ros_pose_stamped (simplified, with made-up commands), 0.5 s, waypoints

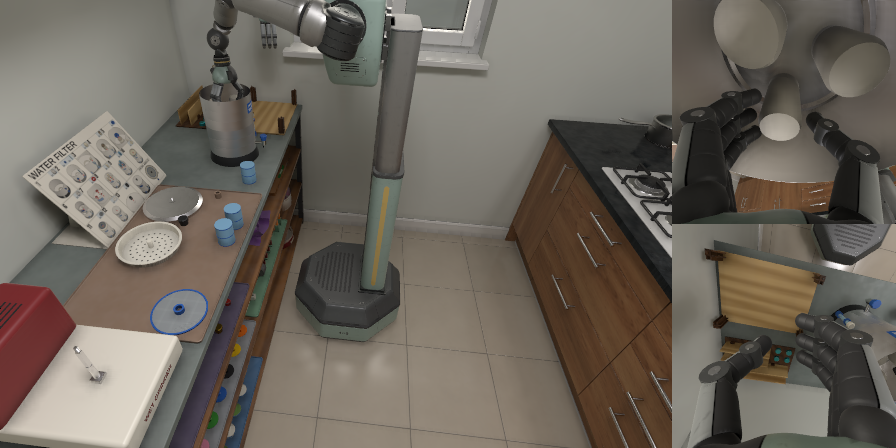R 438 -404 1221, 0 -1 -100, -28 96 -1, 25, tips 0 -23 145, 23 21 147, 0 21 146, -23 20 146. L 520 -57 1082, -9 14 -99, -70 -71 -4, 54, tips 0 34 145, 23 -32 146, 0 -37 147, -23 -32 146. Base. Camera -24 1314 1723, 6 -75 -66, -99 -11 3
right_pose: {position: {x: 0.4381, y: -0.4039, z: 1.2210}, orientation: {x: -0.141, y: 0.990, z: -0.004, w: 0.001}}
right_gripper: {position: 0.0253}
right_thumb: {thumb_x: 0.0000, thumb_y: -0.0225, thumb_z: 0.1449}
right_index: {index_x: 0.0230, index_y: 0.0208, index_z: 0.1467}
right_middle: {middle_x: 0.0000, middle_y: 0.0205, middle_z: 0.1465}
right_ring: {ring_x: -0.0230, ring_y: 0.0205, ring_z: 0.1463}
left_pose: {position: {x: 0.5197, y: -0.0574, z: 1.0820}, orientation: {x: -0.922, y: 0.377, z: 0.068, w: 0.048}}
left_gripper: {position: 0.0536}
left_thumb: {thumb_x: 0.0000, thumb_y: 0.0338, thumb_z: 0.1448}
left_index: {index_x: 0.0230, index_y: -0.0317, index_z: 0.1459}
left_middle: {middle_x: 0.0000, middle_y: -0.0375, middle_z: 0.1469}
left_ring: {ring_x: -0.0230, ring_y: -0.0322, ring_z: 0.1460}
base: {forward: 0.0000, left: 0.0000, turn_left: 0.000}

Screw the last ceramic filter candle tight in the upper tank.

right_pose: {position: {x: 0.4380, y: -0.4038, z: 1.2210}, orientation: {x: -0.141, y: 0.990, z: -0.005, w: 0.001}}
right_thumb: {thumb_x: 0.0000, thumb_y: -0.0223, thumb_z: 0.1450}
right_index: {index_x: 0.0230, index_y: 0.0206, index_z: 0.1466}
right_middle: {middle_x: 0.0000, middle_y: 0.0206, middle_z: 0.1463}
right_ring: {ring_x: -0.0230, ring_y: 0.0208, ring_z: 0.1464}
left_pose: {position: {x: 0.5195, y: -0.0579, z: 1.1255}, orientation: {x: -0.946, y: 0.314, z: 0.069, w: 0.044}}
left_gripper: {position: 0.0490}
left_thumb: {thumb_x: 0.0000, thumb_y: 0.0328, thumb_z: 0.1448}
left_index: {index_x: 0.0230, index_y: -0.0312, index_z: 0.1467}
left_middle: {middle_x: 0.0000, middle_y: -0.0324, middle_z: 0.1467}
left_ring: {ring_x: -0.0230, ring_y: -0.0314, ring_z: 0.1468}
